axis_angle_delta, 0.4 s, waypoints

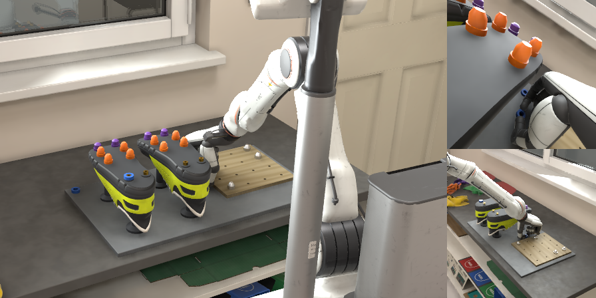R 703 -1 9, 1 12 -99, 96 26 4, 6, tips 25 46 154, 25 85 156, 9 62 93, -14 58 84, -30 58 75. Base. Camera -916 758 981, 80 -42 -44, -45 -89 4

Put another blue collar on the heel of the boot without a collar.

position: 0.2 -0.1 1.6; rotation: -0.07 -0.85 -0.52 0.8; gripper: 0.0; thumb: 0.1 0.3 -0.1; index: 0.1 -0.3 -0.1; middle: 0.0 0.1 0.0; ring: -0.1 0.1 -0.1; little: 0.1 0.0 0.0
